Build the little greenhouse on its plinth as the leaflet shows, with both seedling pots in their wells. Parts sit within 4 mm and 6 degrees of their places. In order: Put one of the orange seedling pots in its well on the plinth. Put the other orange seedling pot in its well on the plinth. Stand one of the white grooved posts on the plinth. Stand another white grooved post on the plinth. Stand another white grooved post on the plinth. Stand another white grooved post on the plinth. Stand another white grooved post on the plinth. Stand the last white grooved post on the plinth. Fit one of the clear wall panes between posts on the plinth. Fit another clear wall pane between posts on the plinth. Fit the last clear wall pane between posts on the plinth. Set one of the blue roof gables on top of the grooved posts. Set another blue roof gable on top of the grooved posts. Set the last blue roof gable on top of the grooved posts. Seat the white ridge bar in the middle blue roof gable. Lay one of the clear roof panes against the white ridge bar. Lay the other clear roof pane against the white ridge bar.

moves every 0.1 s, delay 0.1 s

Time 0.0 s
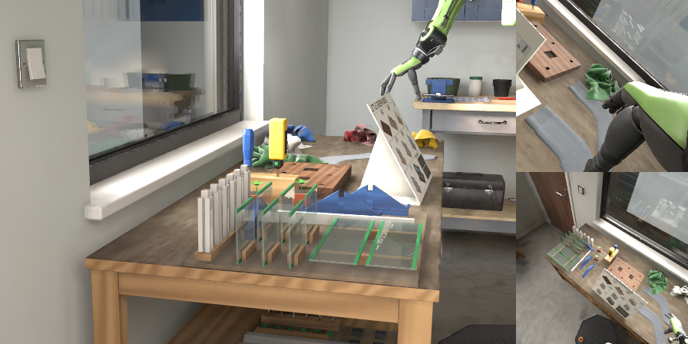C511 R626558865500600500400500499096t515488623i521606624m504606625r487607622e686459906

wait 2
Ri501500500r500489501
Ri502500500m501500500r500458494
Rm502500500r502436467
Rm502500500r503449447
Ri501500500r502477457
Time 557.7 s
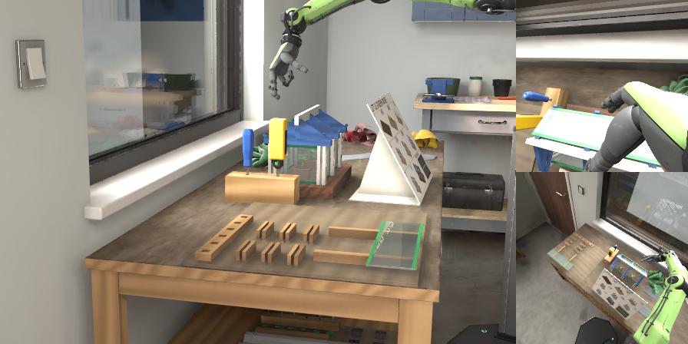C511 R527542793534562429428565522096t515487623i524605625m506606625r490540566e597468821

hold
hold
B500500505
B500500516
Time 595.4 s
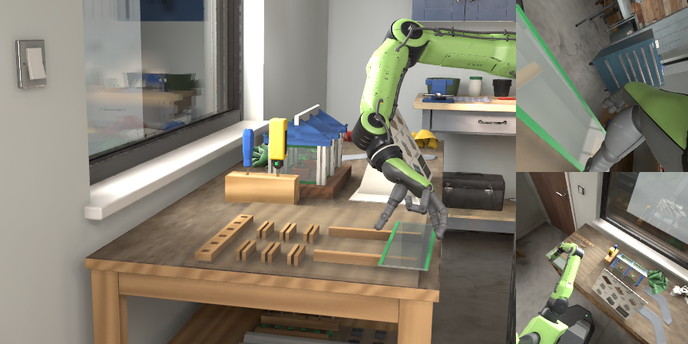C511 R579599593481585452595504470096t515488623i524606624m507606625r490540566e588511671

B485500490
B473500482
B470500481
B479500486
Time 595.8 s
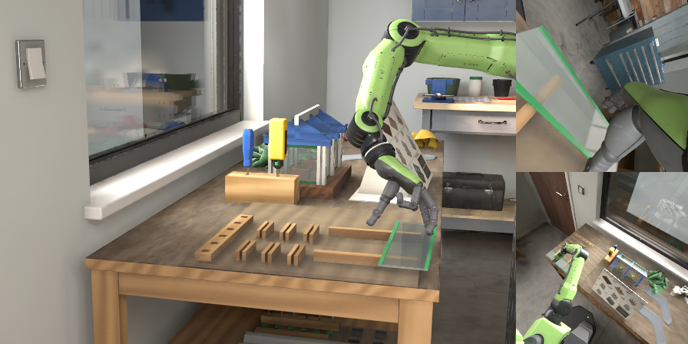C511 R575599608479585453594504466096t515488623i524606624m507606625r490540566e588511685

hold
hold
hold
hold
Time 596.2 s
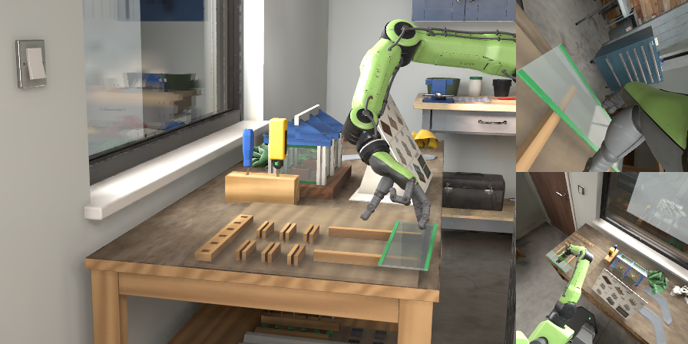C511 R575600610478586453593504465096t515488623i524606624m507606625r490540566e588511689

hold
hold
hold
R519501494505498499500
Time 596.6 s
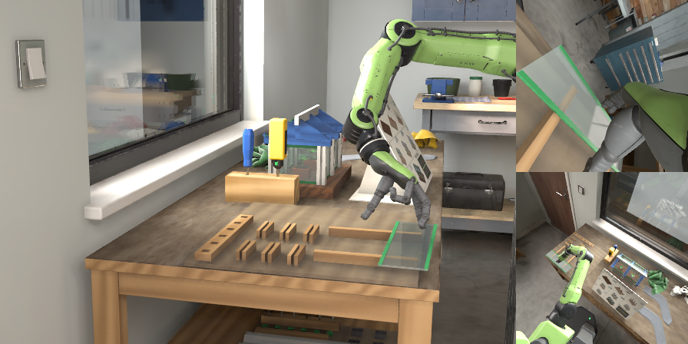C511 R575599611478585453593504465096t515488623i524606624m507606625r490540566e588511689

R535501492509496498500
R528500494507496499500
R511500498
hold
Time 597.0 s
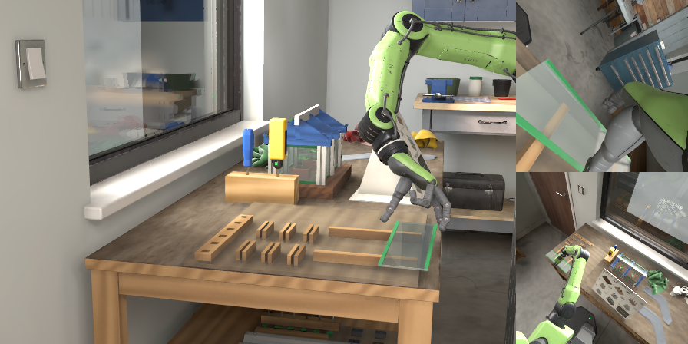C511 R585600609482590460595506469096t515488623i524606624m507606625r490540566e590506682

hold
hold
hold
R501499499
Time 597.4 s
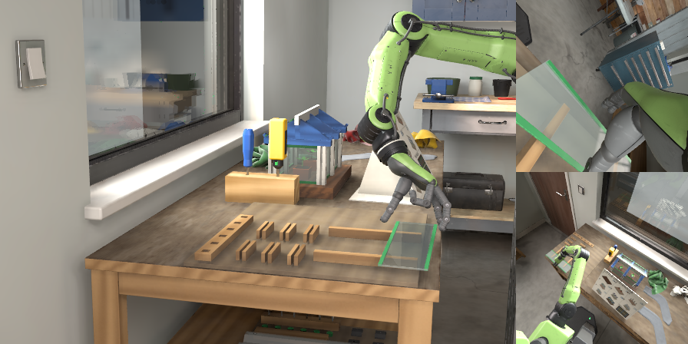C511 R585600609482590460595506469096t515488623i524606624m507606625r490540566e590506682

R500499499
hold
hold
hold
R500502500
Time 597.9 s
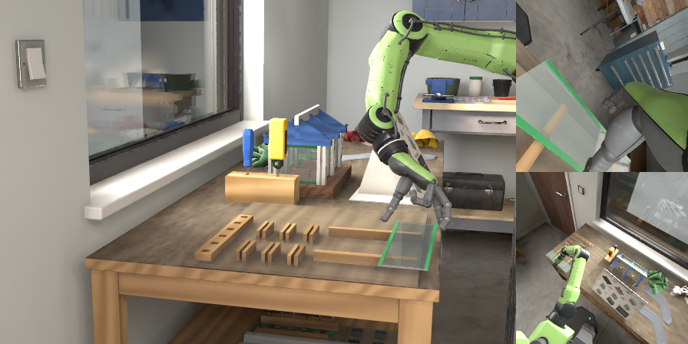C511 R585599609482590460595506469096t515488623i524606624m507606625r490540566e590506682

R500509500e500509500
R500517500e500517500
R500521500e500521500
R500520499e500520500
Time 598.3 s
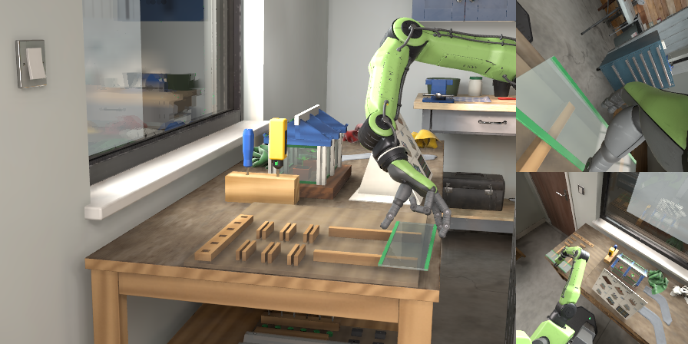C511 R585606609482590460595506469096t515488623i524606624m507606625r490540566e590512682

R500514499e500515500
hold
hold
R501500501
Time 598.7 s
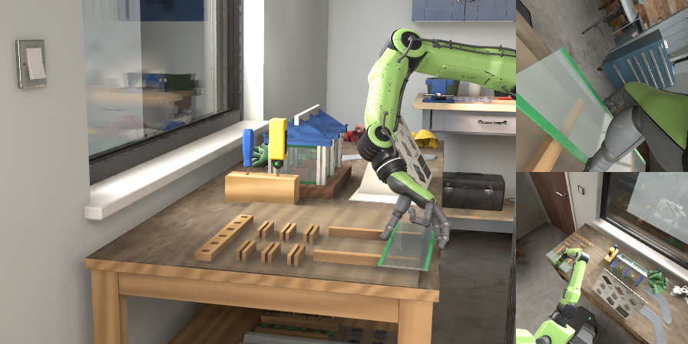C511 R585609608482590460595505469096t515488623i524606624m507606625r490540566e590516682

hold
hold
Rt500508502i500495502m500495500
hold
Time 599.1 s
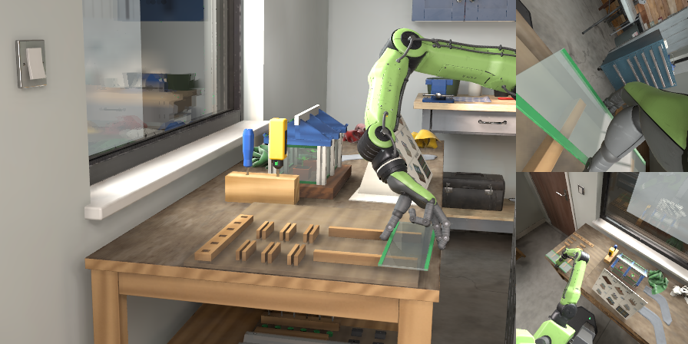C511 R585610609482590460595505469096t515489623i524605624m507605625r490540566e590516682

Rt500507501
Rt500499500i500501500m500495500
hold
Rm500495500
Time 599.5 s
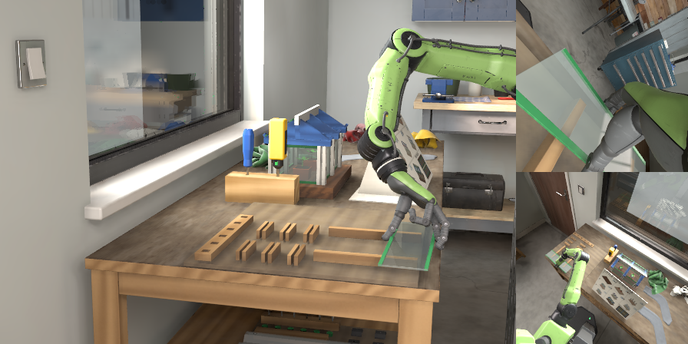C511 R585609609482590460595506469094t515492624i524604625m506598625r490540566e590516682

Rm500495500
Rm500495500
Rm500495500
Rt500507502i500499501m500498500
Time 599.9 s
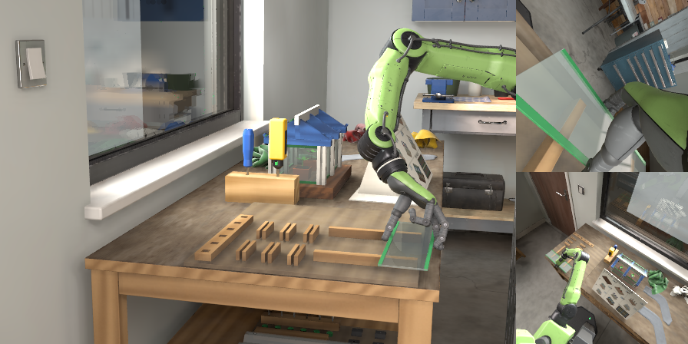C511 R585610609482590460595506469093t515491624i524602625m507594625r490540566e590516682

Rt501516503i500495501m500496500r500500497
Rt501523503i500491502m500492499
Rt501520503m500490500r500500497
Rt501518502i500493502m499488499r500500497
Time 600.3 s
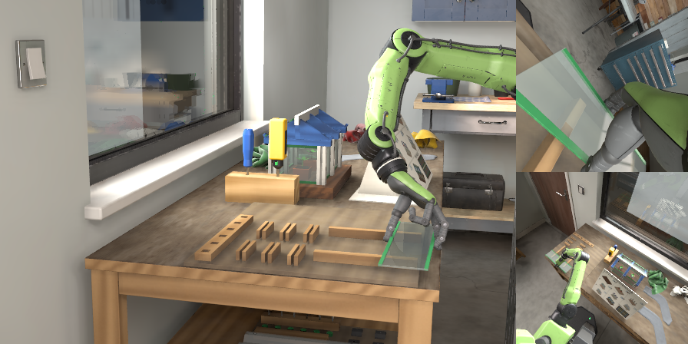C511 R585609609482590460595506469087t515495625i524600626m507594625r490540562e590516682

hold
Rr500500497
Ri499491502r500501497
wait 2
R499500501i500493502r500501498
hold
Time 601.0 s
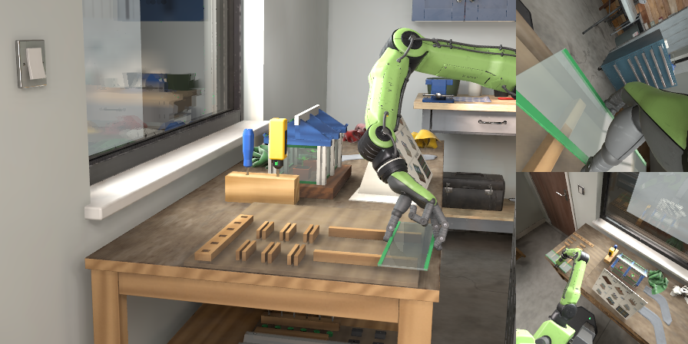C511 R585610609482590460595506469087t515495625i523599626m506594625r490541558e590516682

hold
Rt500519502m500490500r500501499
R500497501e500497501
R500491501e500491501
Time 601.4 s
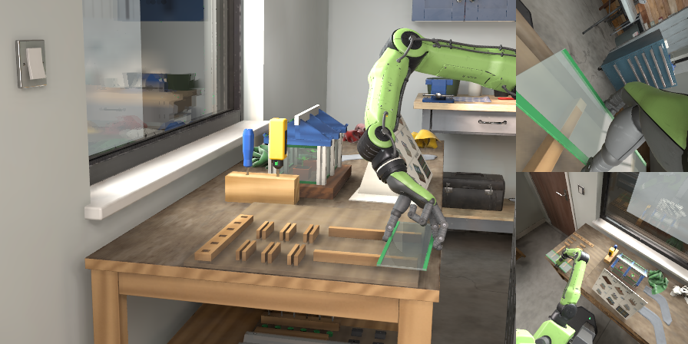C511 R585609609482590460595506469087t514494625i523600626m507593626r490543556e590515682

R501486500e500487501
R501487500e500488500
R501492500e500494500
R500498500
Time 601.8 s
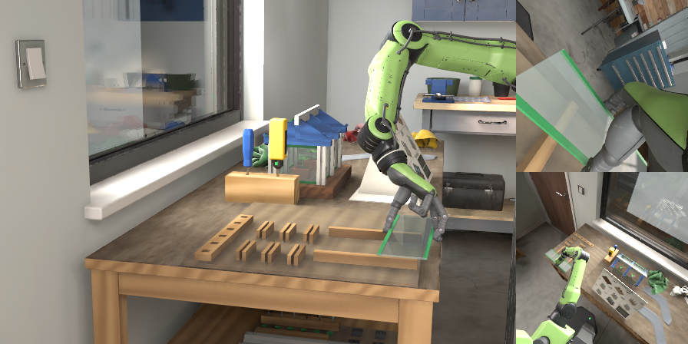C511 R585605609482590460595506469087t514494625i523600626m507593626r490543556e590511682

R500500500
hold
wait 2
R500497500
R500493500e500494500
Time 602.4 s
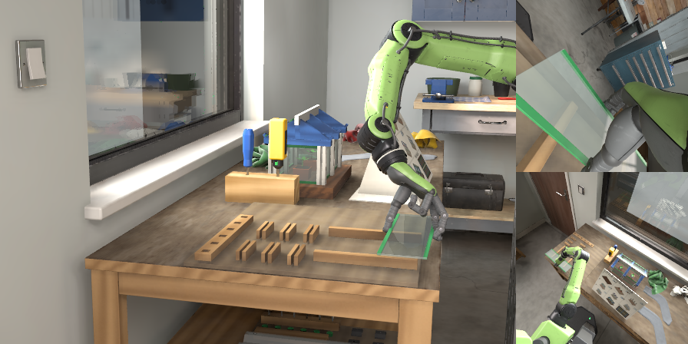C511 R585605609482590460595505469087t514494625i523600626m507593626r490543556e590511682

R501488500e500489500
R501484500e500485500
R501480500e500481500
R500476500e500478500
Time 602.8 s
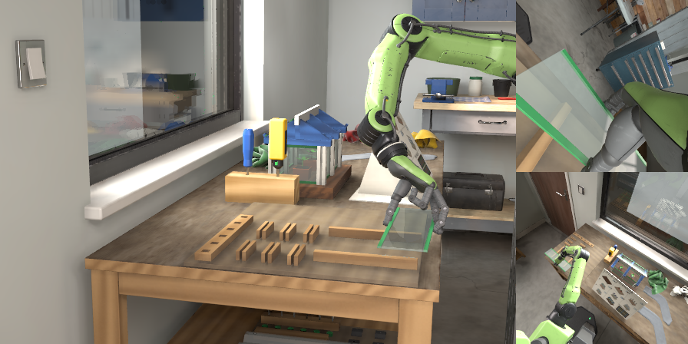C511 R585599609482590460595505469087t514494625i523600626m507593626r490543556e590504682

R500473500e500477500
R501471501e500476500
R501473501e500477500
R500476501e500478500
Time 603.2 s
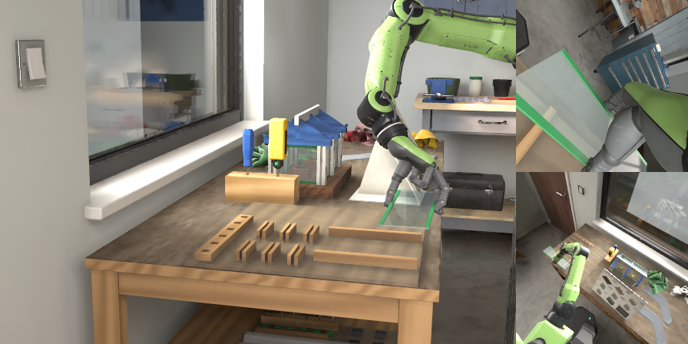C511 R585588609483590460595504470087t514494625i523600626m507593626r490543556e590494682

R500476502e500478500
R501475502e500478500
R501475501e500477500
R501476501e500478500
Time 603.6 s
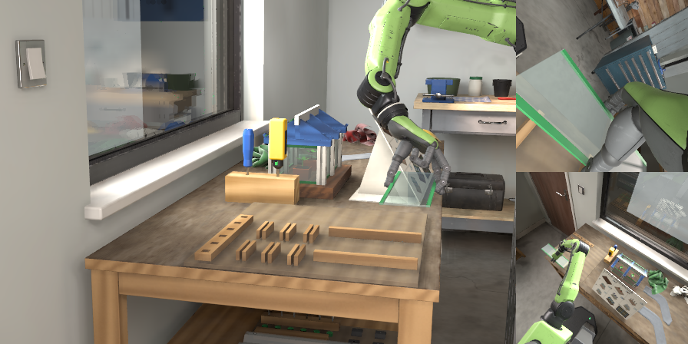C511 R585578609483590460595504470087t514494625i523600626m507593626r490543556e590484682

R501476501e500478500
R501476502e500478500
R501476502e500478500
R501476502e500478500
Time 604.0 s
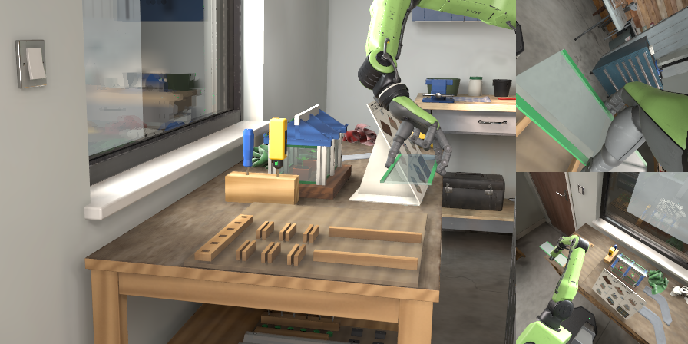C511 R585568609483590460595504470087t514494625i523600626m507593626r490543556e590474682

R501475501e500477500
R501475501e500478500
R501475501e500477500
R501475502e500478500
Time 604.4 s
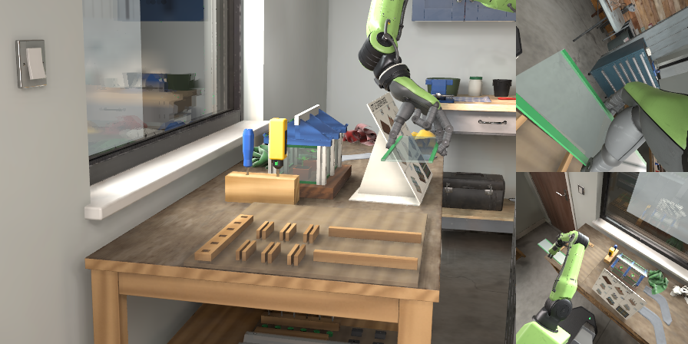C511 R585558609483590460595504470087t514494625i523600626m507593626r490543556e590464682

R501476502e500478500
R501476501e500478500
R501476501e500478500
R501476501e500478500
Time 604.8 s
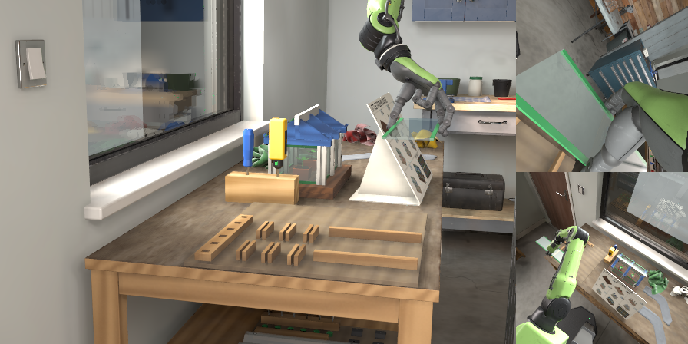C511 R585548609483590460595504470087t514494625i523600626m507593626r490543556e590454682

R501478502e500478500
R501481502e500479500
R501485501e500483500
R501490500e500489500
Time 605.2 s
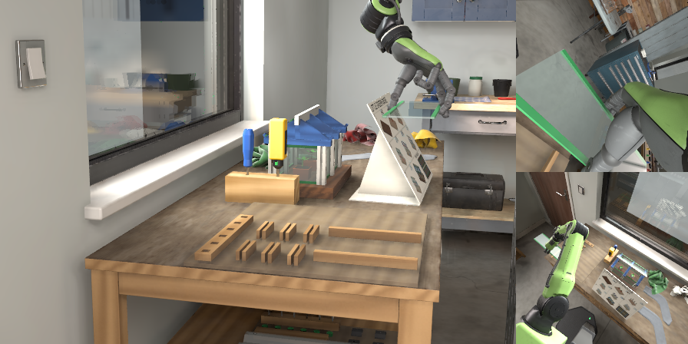C511 R585539609482590460595505469087t514494625i523600626m507593626r490543556e590445682

R500495500
hold
hold
hold
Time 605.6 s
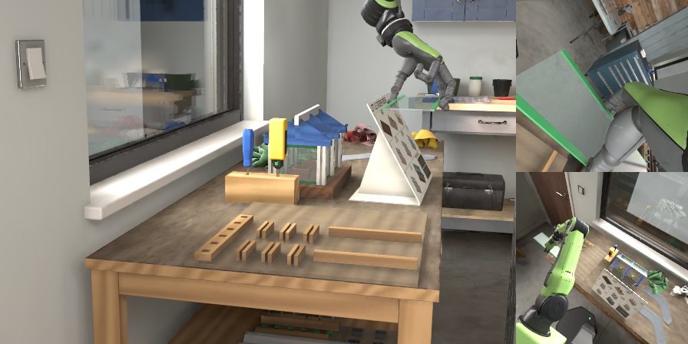C511 R585538609482590460595505469087t514494625i523600626m507593626r490543556e590444682

hold
B498500499
B489500491
B475500478
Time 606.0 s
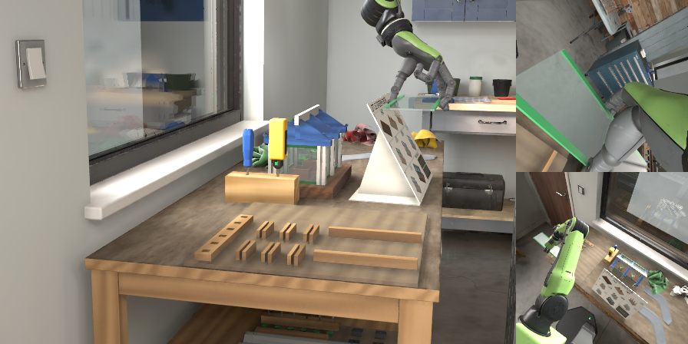C511 R584538610482590460595505469087t514494625i523600626m507593626r490543556e590444685

B461501462
R500497508 B450503449
B444503444
B442504446
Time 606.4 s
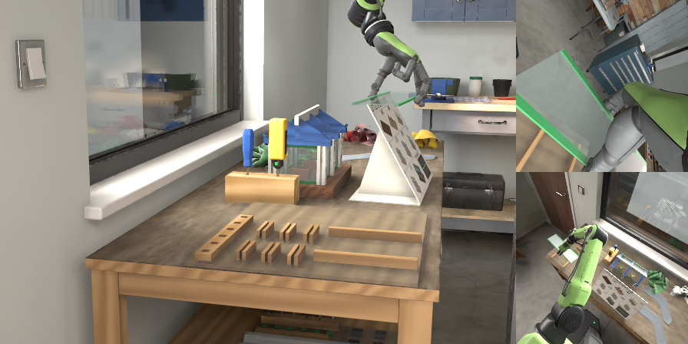C511 R576538649477590462590505457087t514494624i523600626m507593626r490543556e591444720

B445503449
B453503456
B465502468
R500500497 B479501482
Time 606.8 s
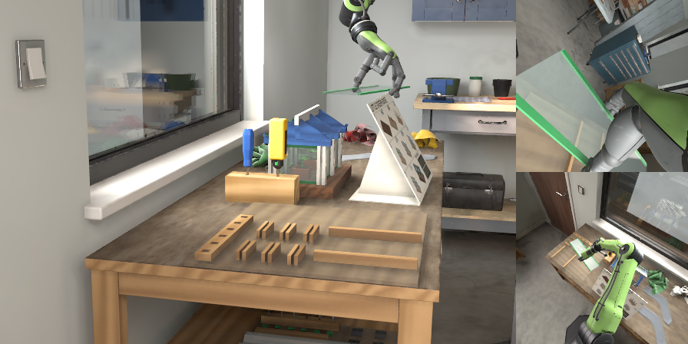C511 R574537688472590465584505446087t514494624i523600626m507593626r490543556e598444756

B493501493
R500501493 B500501491
B501501480
R500499499 B500501466
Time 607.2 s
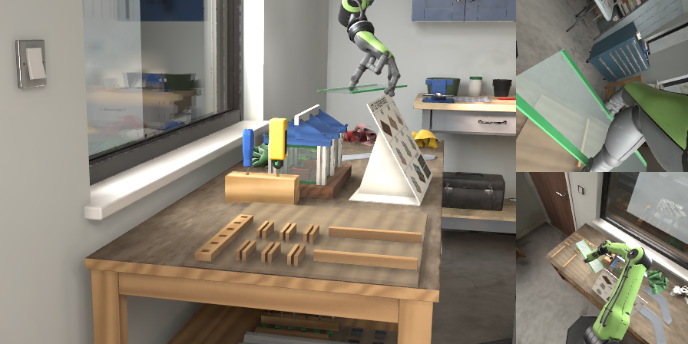C511 R572538693471590467582506443087t514494624i523600626m507593626r490543556e599444763

R500498506 B500501454
B500501444
B500501435
R500500498500501500500 B500501429
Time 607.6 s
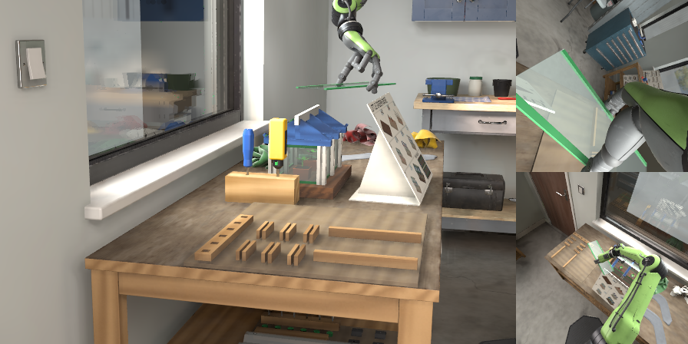C511 R565538721466590472572505430087t514494624i523600626m507593626r490543556e602444784

B500501425
R501499501 B500501423
B500501423
B500501424
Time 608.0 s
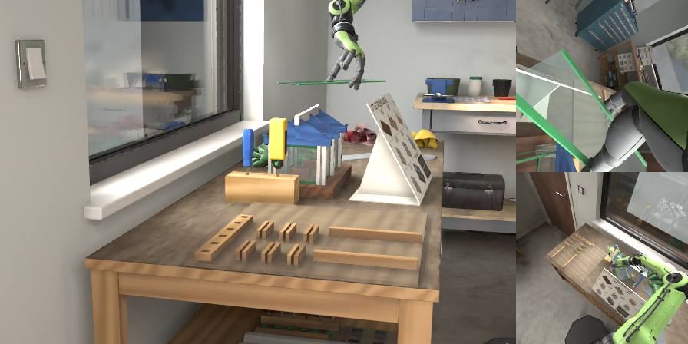C511 R562538759461590480553505415087t514494624i523600626m507593626r490543556e613444812

B500501429
B501501435
B501501443
B500501452
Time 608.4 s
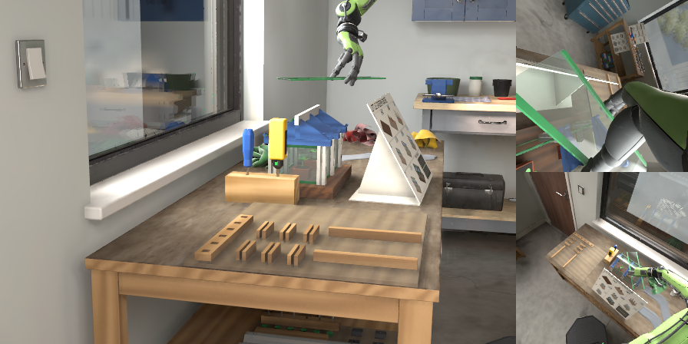C511 R567538791458590489535505407087t514494624i523600626m507593626r490543556e627444833

R500499499t500519502i501493501m499491499 B500501464
B500501476
R500499497 B500501488
Rm499493500
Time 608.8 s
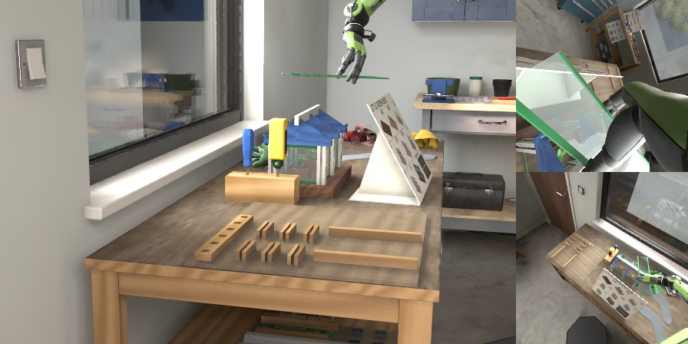C511 R571538804457590492528505404088t514492624i524599626m506591625r490543556e634444841

hold
hold
hold
R501499500
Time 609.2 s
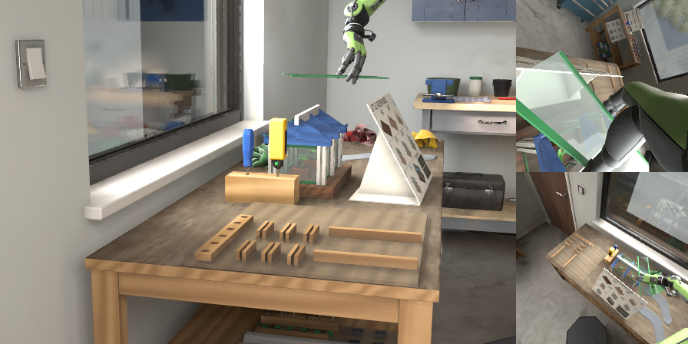C511 R570538804457590492528505404088t514492624i524599626m506591626r490543556e634444841

hold
hold
R498499498503497502500 B500500500
R495499497505493505500
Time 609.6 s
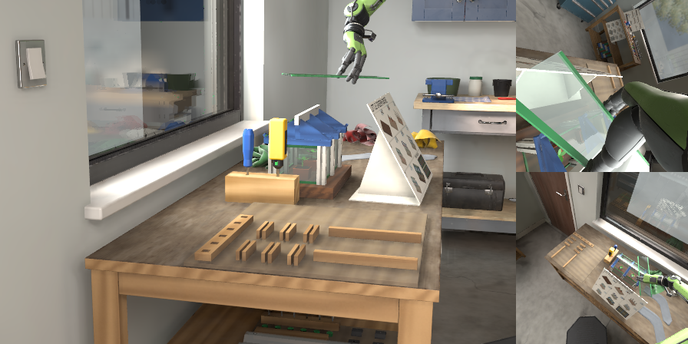C511 R570538803456590493529507405088t514492624i524599626m506591626r490543556e633444840

R493499496508490507500
R491499494509488508500
R491500492509487508500
R491500492509487508500t502521503i499495501m500494499
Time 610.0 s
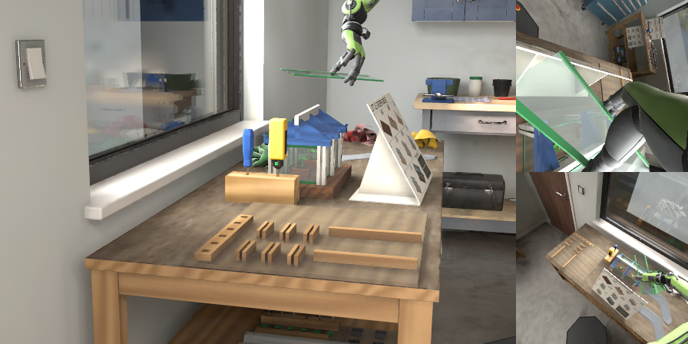C511 R566537801447585495543522413088t514492624i524599626m506591626r490543556e629440834

R491500492509487508500
R492500491509486508500
R492500490508486507500
R493501489508486507500
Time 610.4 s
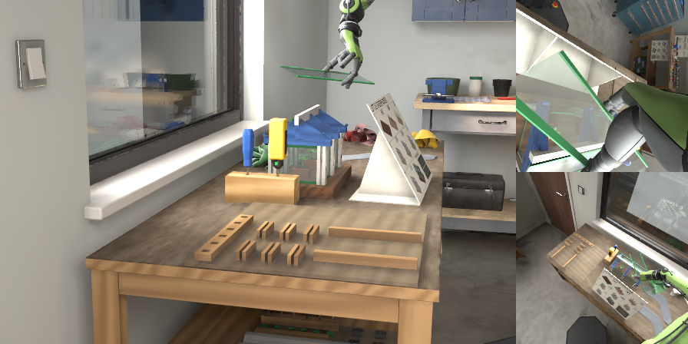C511 R562537798439579494557538427088t515493624i523599626m506591626r490543556e625437827

R493501488508486507500
R493501487508485507500
R493502487508485507500
R494502486508485506500
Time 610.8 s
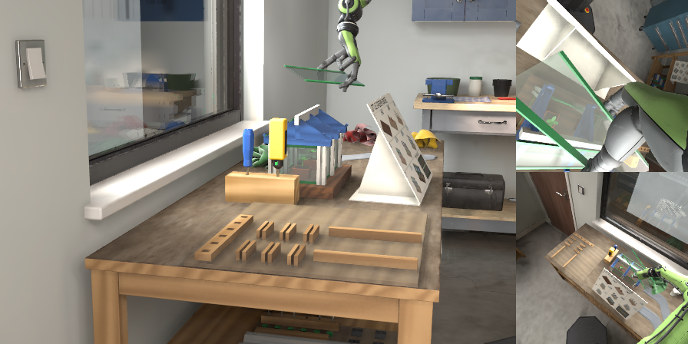C511 R559538793434574490565551444088t515493624i523599626m506591626r490543556e621435821

R495502485507485506500
R495502485507485506500
R497503485507485505500t500521503
R497503486506487505500
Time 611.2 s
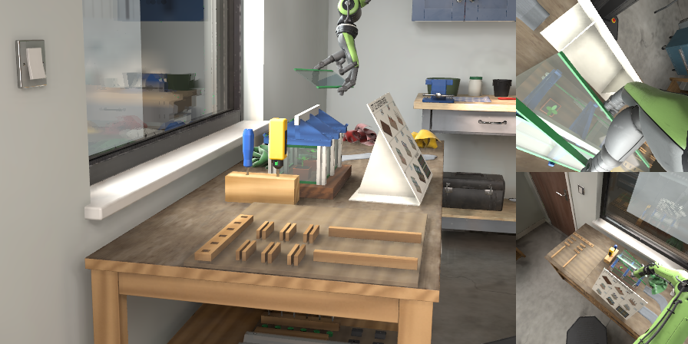C511 R556539785431570481571563468088t515493624i523599626m506591626r490543556e617434810

R498502489504490504500
R499502492503493502500
hold
hold
